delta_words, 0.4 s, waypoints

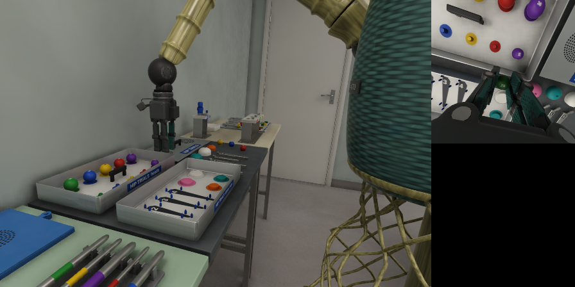R -161 217 790, 1 100 1, 33 -1 95, 25. Base. Camera 320, 1 25 97, 100 -4 0

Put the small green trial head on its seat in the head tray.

R left 81 down 1 near 127 tipaway 0 close 2 B500500500
